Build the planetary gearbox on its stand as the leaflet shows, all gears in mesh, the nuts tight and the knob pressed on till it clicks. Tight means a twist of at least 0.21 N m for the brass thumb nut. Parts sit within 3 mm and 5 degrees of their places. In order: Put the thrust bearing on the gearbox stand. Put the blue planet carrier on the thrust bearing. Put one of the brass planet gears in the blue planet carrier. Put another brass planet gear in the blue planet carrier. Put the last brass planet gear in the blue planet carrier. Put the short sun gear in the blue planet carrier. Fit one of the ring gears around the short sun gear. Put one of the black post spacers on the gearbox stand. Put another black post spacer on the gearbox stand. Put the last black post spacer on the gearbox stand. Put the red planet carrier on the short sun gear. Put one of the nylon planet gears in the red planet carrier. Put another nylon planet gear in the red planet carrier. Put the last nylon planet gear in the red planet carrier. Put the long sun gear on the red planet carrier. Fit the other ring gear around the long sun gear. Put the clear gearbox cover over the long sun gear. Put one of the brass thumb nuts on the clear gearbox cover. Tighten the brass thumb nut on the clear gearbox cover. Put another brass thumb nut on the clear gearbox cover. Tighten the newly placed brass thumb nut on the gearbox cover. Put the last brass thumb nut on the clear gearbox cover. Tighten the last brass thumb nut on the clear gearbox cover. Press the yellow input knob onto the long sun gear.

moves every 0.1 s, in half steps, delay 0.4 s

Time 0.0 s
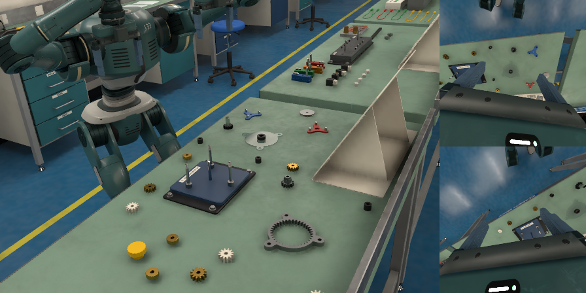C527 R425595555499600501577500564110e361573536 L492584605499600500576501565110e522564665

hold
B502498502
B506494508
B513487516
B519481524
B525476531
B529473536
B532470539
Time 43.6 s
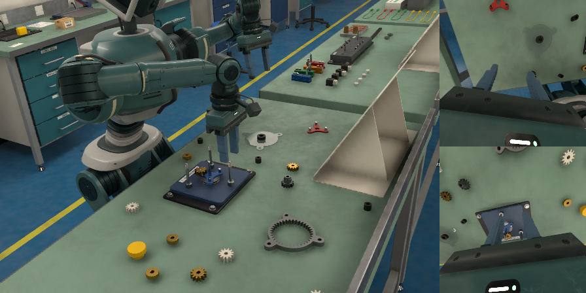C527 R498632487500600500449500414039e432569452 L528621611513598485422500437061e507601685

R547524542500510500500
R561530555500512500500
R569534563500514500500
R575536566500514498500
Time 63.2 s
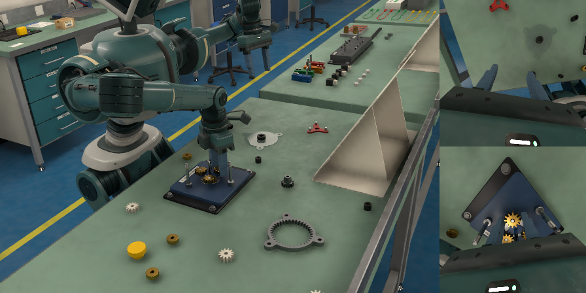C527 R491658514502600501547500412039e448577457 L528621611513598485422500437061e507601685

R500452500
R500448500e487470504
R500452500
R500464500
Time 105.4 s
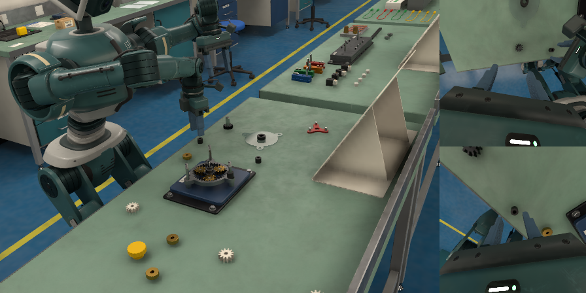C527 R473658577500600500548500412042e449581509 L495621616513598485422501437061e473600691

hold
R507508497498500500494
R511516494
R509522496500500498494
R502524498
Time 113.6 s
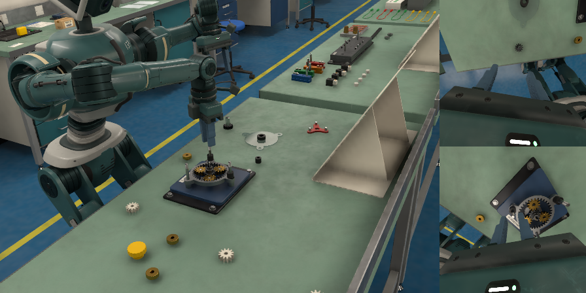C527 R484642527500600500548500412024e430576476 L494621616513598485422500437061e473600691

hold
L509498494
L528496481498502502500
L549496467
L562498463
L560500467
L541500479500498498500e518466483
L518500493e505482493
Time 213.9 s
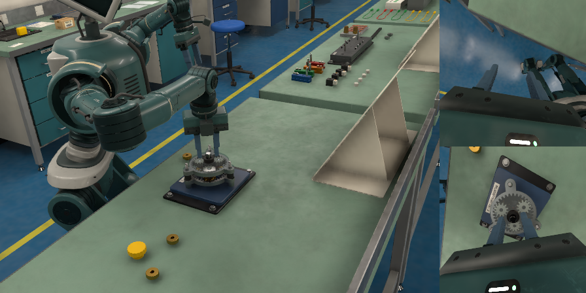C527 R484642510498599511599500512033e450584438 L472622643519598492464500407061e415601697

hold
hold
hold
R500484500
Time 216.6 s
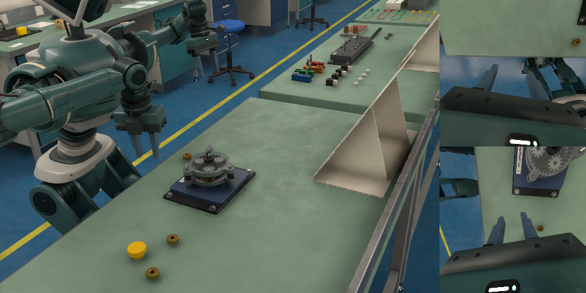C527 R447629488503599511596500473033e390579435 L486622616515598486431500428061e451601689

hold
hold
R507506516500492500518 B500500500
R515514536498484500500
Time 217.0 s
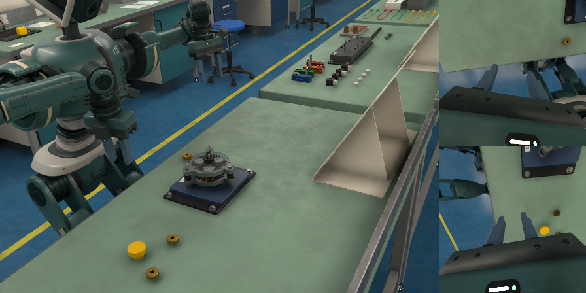C527 R433629485504599510592500461033e368579439 L488622606513598484422500437061e465601681

R528522556498474502500
R536528574498466502500
R540532585496460501500e609484526
R542532590496458499500e615486539
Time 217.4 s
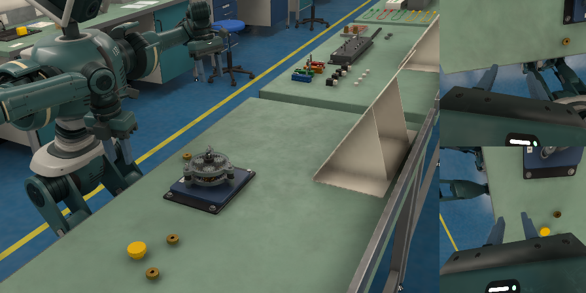C527 R433630487504599510594500465040e368579440 L488622606513598484422500437061e465601681

R545534590496458499500
R545534590496458499500
R545534590496458499500
R543534590496458497500
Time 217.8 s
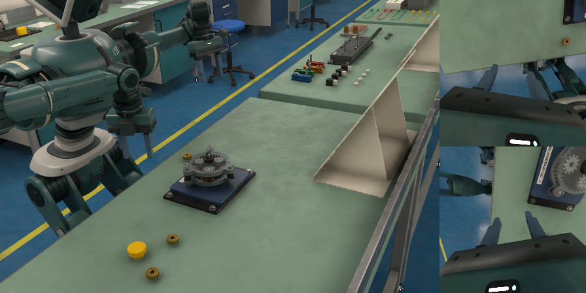C527 R441637504500600507600500491051e387576443 L488622606513598484422500437061e466601681

R545534590496456497500e589514577
R546534588496458497500e578512581
R541532581496462497500
R536528568498468498500
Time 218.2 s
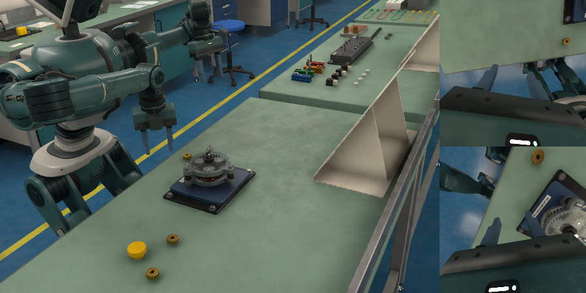C527 R452644524499600504597501524051e413577456 L488622606513598484422500437061e466601681

R526528552498476498500
R519528538498482498500
R512524521500490498500
R507520507
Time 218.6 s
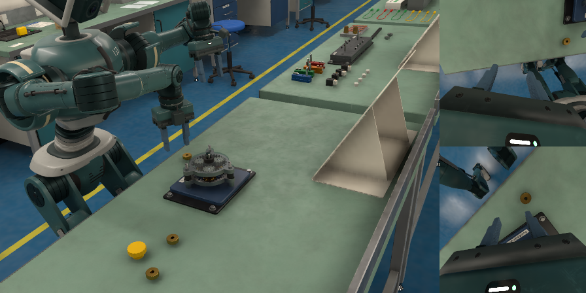C527 R461652543499600500585501552051e431580473 L488622606513598484422500437061e466601681

R502510500500498500500
R500502500
hold
R500500500
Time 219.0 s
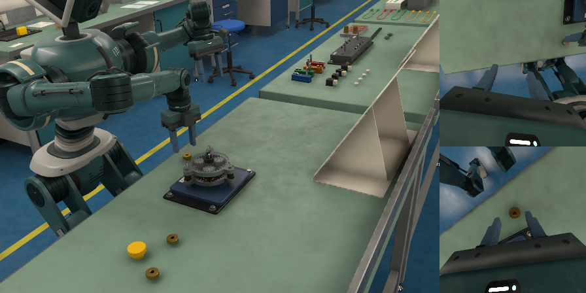C527 R464657550500600500579500562051e437584482 L488622606513598484422500437061e466601681

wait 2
R504510501500500498494
R506522501
R504526501502500500494
R502524500502500500494
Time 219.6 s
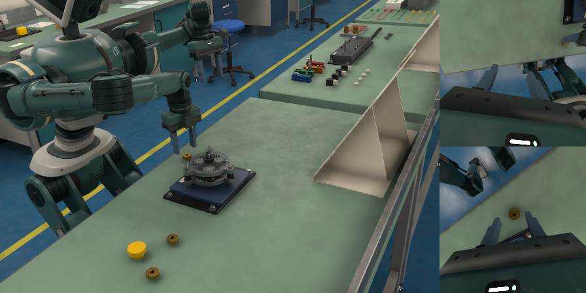C527 R465658550500600500578500562051e437585483 L488622606513598484422500437061e466601681

R502520500500500500494
R500516500
hold
R500502500
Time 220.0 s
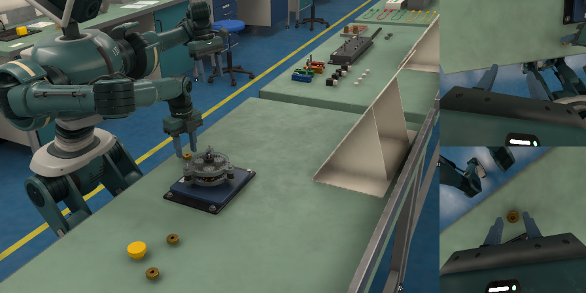C527 R465663550500600501578499562039e437587483 L488622606513598484422500437061e466601681

R500500500500500500494
hold
R500500500500500500494
hold
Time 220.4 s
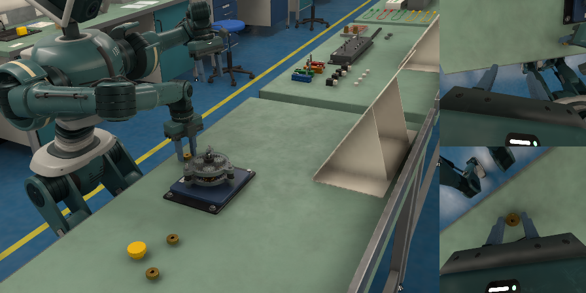C527 R465665550500600500578500562036e438589483 L488622606513598484422500437061e466601681

R500500500500500500494
hold
R500498500500500500494
R500484500
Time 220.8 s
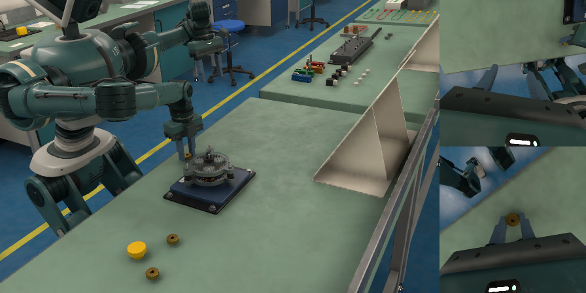C527 R465666550500600500578500562027e438589483 L488622606513598484422500437061e466601681

R500468500
R500458500
R500456500
R500466500
R500480500
R500492500
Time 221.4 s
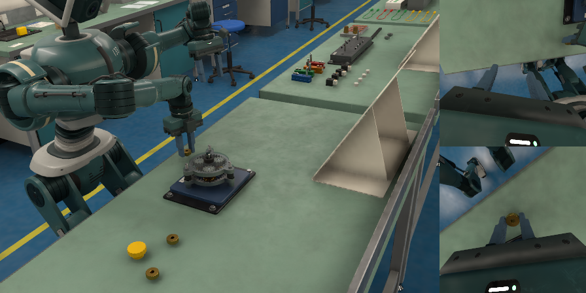C527 R465661550500600500578500562027e437587483 L488622606513598484422500437061e466601681

hold
hold
R500480500
R500458498
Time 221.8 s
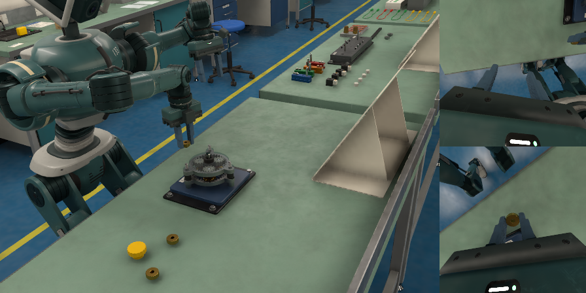C527 R466654550500600500578500562027e437584482 L488622606513598484422500437061e466601681

R503436494500498500500
R509422485500492500500
R526428460500476500500
R541448435498460500500
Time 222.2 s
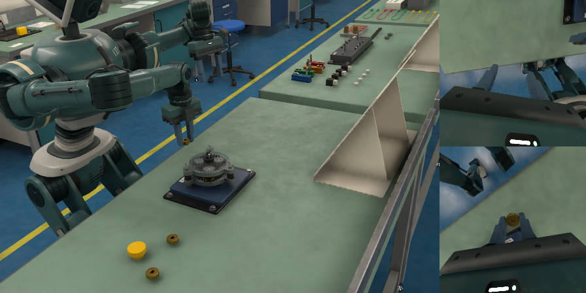C527 R466651550500600500578500562027e436583482 L488622606513598484422500437061e466601681

R553474419498452500500
R558492414498448500500
R559500410498444500500e485510473
R559500410498444500500
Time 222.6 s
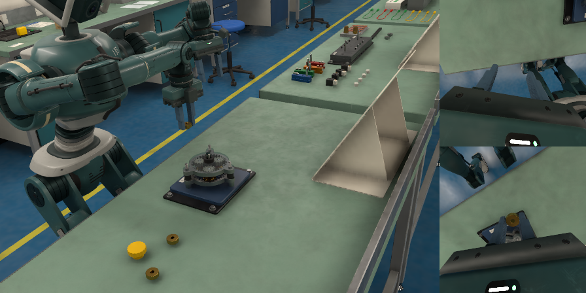C527 R470636544500600501569499572027e433577479 L488622606513598484422500437061e466601681

R558498414498446500500
R555500415498448500500
R547502426498454500500
R540504441498462500500
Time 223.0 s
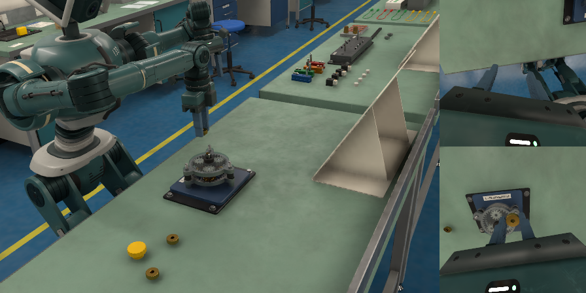C527 R482634524500600500535500594027e429579472 L488622606513598484422500437061e465601681

R531510455498472500500
R521516467498480500500
R512518482500488498500
R505516495
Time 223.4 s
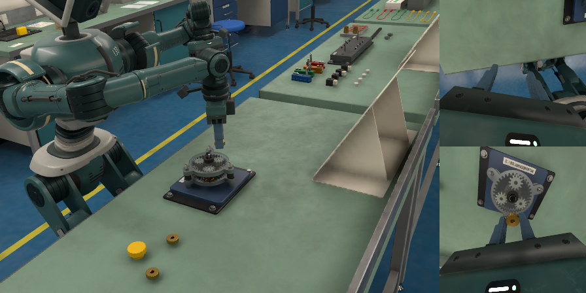C527 R493634507500600500499500600027e428582469 L488622606513598484422500437061e465601681

R502510498
R500502500
hold
hold
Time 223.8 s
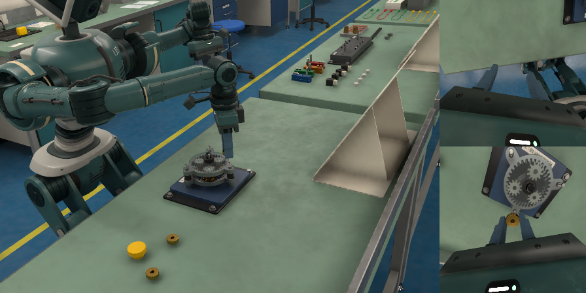C527 R497638501500600500486500599027e429585470 L488622606513598484422500437061e465601681

hold
R501508506
R502514511
R502516509498498500500
R501514504
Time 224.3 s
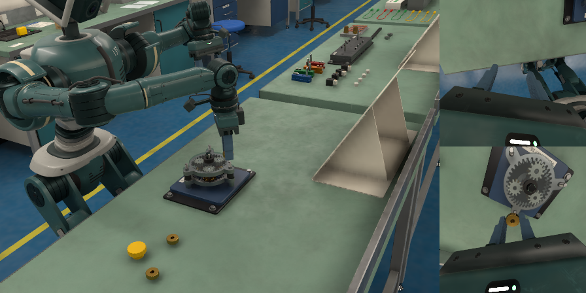C527 R497639501500600500486500599027e429585469 L488622606513598484422500437061e465601681

R500514502
R500512500
R500512500
R498514500
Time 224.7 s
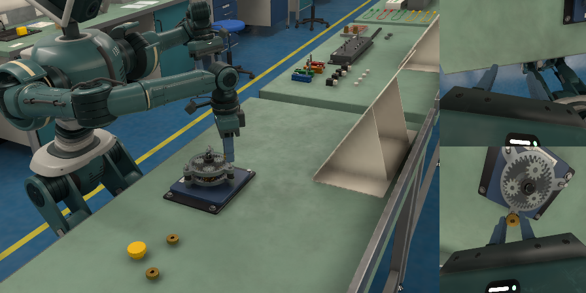C527 R498641502501600499485501599027e430586470 L488622606513598484422500437061e465601681

hold
hold
R498502502
hold
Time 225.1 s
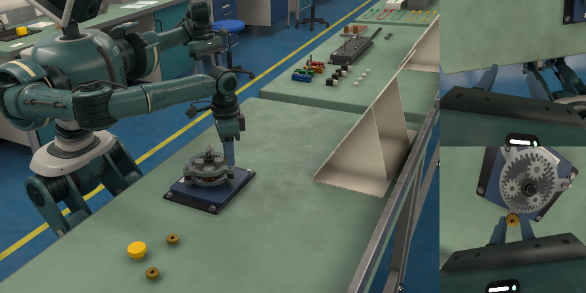C527 R498644502501600499485501599027e430588470 L488622606513598484422500437061e465601681

hold
R498502502502548502500
R498502502502598500500
R498500502502612500500
R498500502502612500500
R498500502502614500500
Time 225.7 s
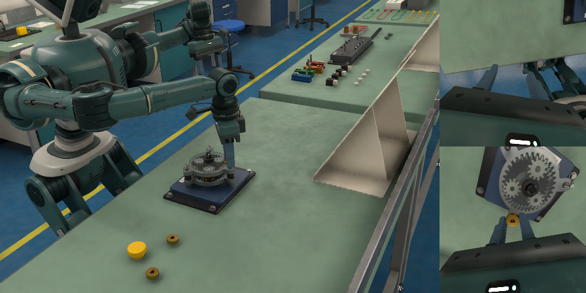C527 R498645502501600500485501599027e430588470 L488622606513598484422500437061e465601681

R498500502502614498500e502488502
R498500502502614498500
R498500502502614498500
R498500502502616500500
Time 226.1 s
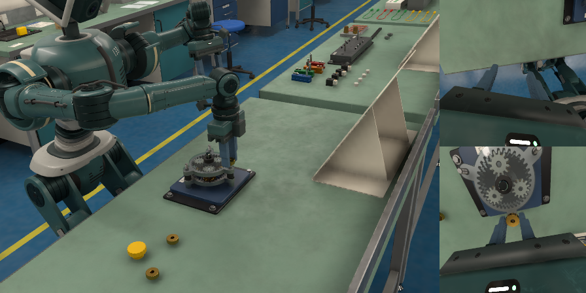C527 R498645502500600499560501580027e430588470 L488622606513598484422500437061e465601681

R498500502502616500500
R498500502502614498500
R498500502500614498500
R498500502500614500500
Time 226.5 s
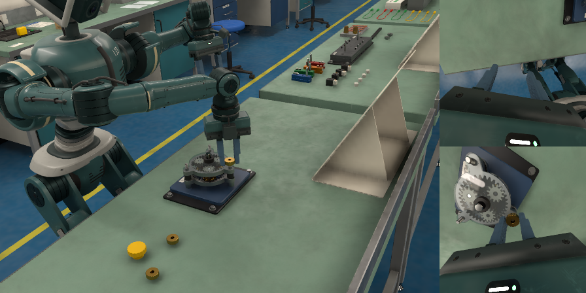C527 R498645502500600499600500506027e430586471 L488622606513598484422500437061e466601681

R498500502502614500500
R498500502502614498500e500486502
R498500502502616498500
R498500502502614500500
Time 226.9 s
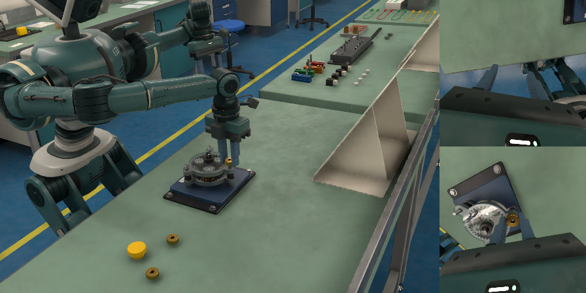C527 R498645502500600499568500427027e430584471 L488622606513598484422500437061e466601681

R498500500502614500500
R498500502502616500500
R498500500502614500500
R498500500502612500500
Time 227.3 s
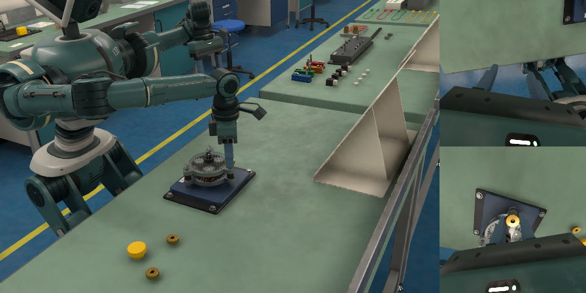C527 R498645502500600500488500401027e430582472 L488622606513598484422500438061e466601681

R498500500500612500500
R498500500500614498500e499480506
R498500500502614498500
R498500500502612498500
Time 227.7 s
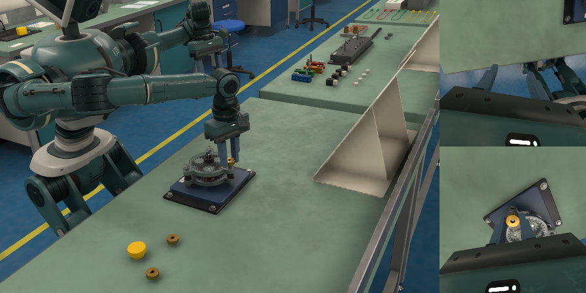C527 R498645502500600500416500446027e430580472 L488622606513598484422500437061e466601681

R498500500500606500500
R498500500500566500500
hold
hold
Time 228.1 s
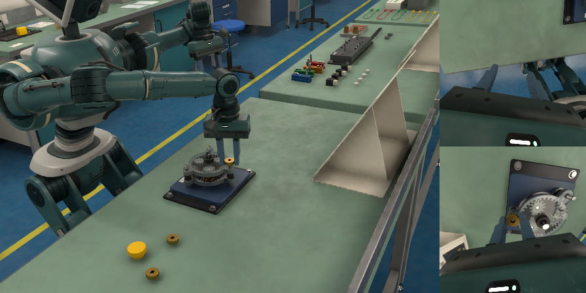C527 R498645502500600500404500529027e430577473 L488622606513598484422500437061e466601681

R498500500500500500500
hold
R498500500500498500514
R498500500500498500507
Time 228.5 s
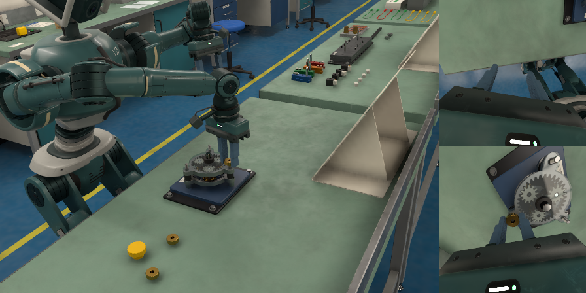C527 R498645502500600500431500572027e430575474 L488622606513598484422500437061e466601681

hold
hold
R500500500500492500500
R500500500500456500500
R500500500500416502500
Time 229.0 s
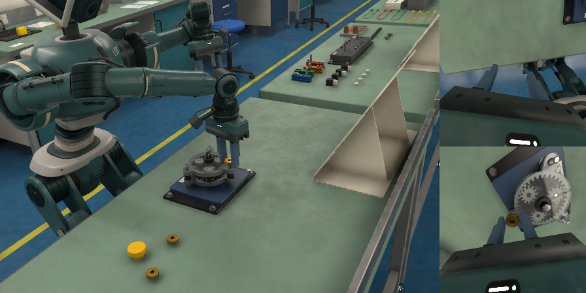C527 R498645502500600500431500572034e430575474 L488622606513598484422500438061e466601681

R500500500498398502500
R502502500498396500500
R500502500498394500500
R500500500500394502500
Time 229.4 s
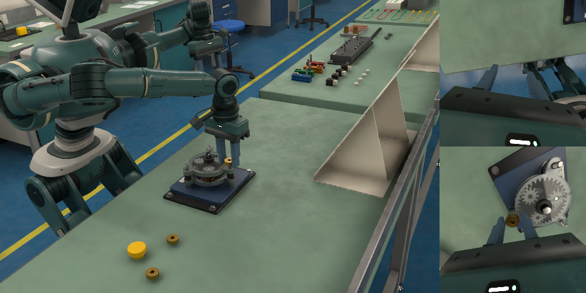C527 R498645502500600500421500561034e429576474 L488622606513598484422500437061e466601681

R500500500498394502500
R502500502498394500500
R500502502500394500500
R500500500500396502500
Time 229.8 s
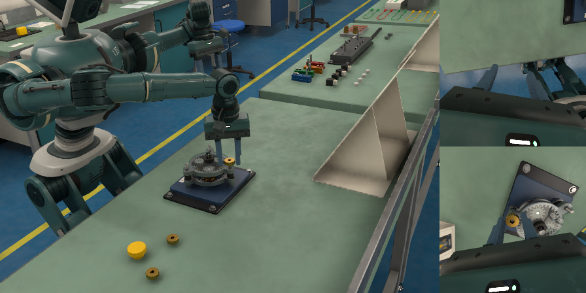C527 R498646502500600500401500486034e430579473 L488622606513598484422500437061e466601681

R500500498498394502500
R500500500498394500500e500504498
R500500500500394500500
R500500500500396502500
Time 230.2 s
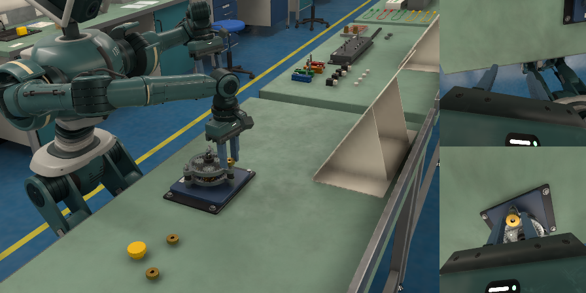C527 R498646503500600500442500418034e430582472 L488622606513598484422500437061e466601681

R500500500500396502500
R500500500500394500500
R500500500498394500500
R500500500498396502500
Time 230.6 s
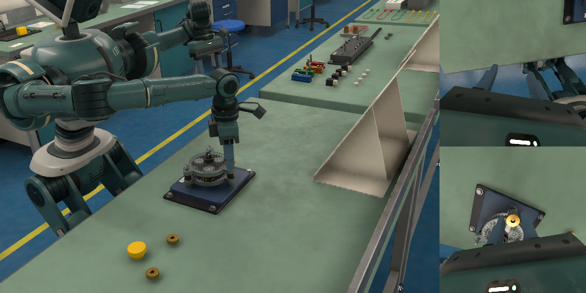C527 R498645502500600500520500402034e430583471 L488622606513598484422500437061e466601681

R500500500500396502500
R500500500500394500500
R500500500500394500500
R500500500498394502500e502500502
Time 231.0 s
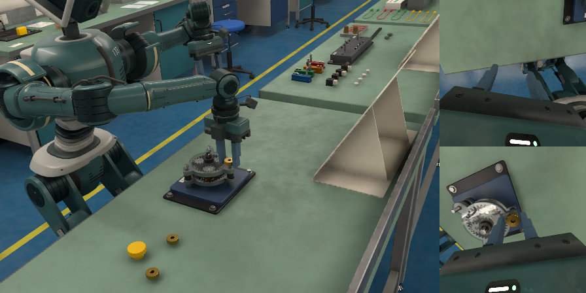C527 R498646502500600500585500447034e430585471 L488622606513598484422500437061e466601681

R500500500498396502500
R500500500500394500500
R500502500500394500500
R500500500498396502500
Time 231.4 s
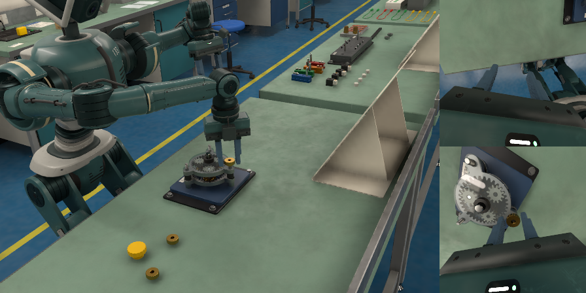C527 R498646502500600500597500525034e430587470 L488622606513598484422500437061e466601681

R500500500498394502500
R500500500500402502482
R500500500500440500500
R502500502500480500500
